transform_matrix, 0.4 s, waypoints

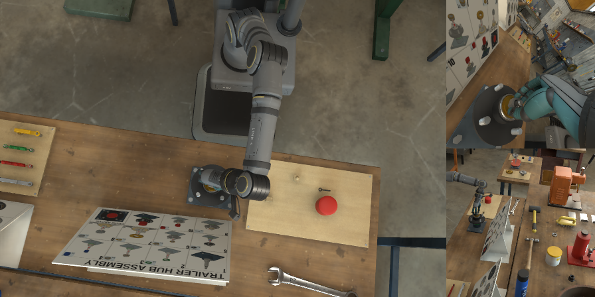R 539 -62 124, 0 0 -100, -36 -93 0, 20, tips 14 22 105, 18 54 106, 2 55 106. Base. Camera 685 -26 1172, -23 -1 -97, -8 100 1
matrix: 0.934 -0.356 0.000 0.539 -0.356 -0.934 -0.003 -0.062 0.001 0.002 -1.000 0.124; gripper: 0.020; thumb: 0.014 0.022 0.105; index: 0.018 0.054 0.106; middle: 0.002 0.055 0.106
base: 0.000 0.000 0.000

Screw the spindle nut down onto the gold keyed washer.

matrix: 0.948 0.318 -0.001 0.538 0.318 -0.948 -0.003 -0.061 -0.002 0.002 -1.000 0.124; gripper: 0.035; thumb: 0.013 0.014 0.105; index: 0.018 0.064 0.106; middle: 0.003 0.061 0.105
